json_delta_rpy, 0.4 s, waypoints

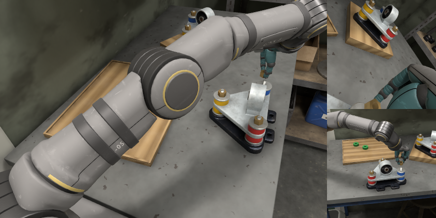R 627 -235 124, -1 0 -100, 92 39 -1, 8, tips 13 24 104, 13 50 105, 6 38 53. Base. Camera 12 -246 516, 66 34 -67, 41 -91 -6

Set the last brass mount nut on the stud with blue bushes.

{"arm": {"position": {"x": 1.5, "y": -5.6, "z": -5.5}, "rotation": {"roll": -0.1, "pitch": -0.3, "yaw": 0.0}, "grip": 0.00, "thumb": {"thumb_x": 1.9, "thumb_y": 12.0, "thumb_z": -3.0}, "index": {"index_x": 1.2, "index_y": -9.4, "index_z": -3.3}, "middle": {"middle_x": 0.0, "middle_y": 0.0, "middle_z": -0.1}}, "base": {"forward": -0.1, "left": -0.1, "turn_left": 0.0}}
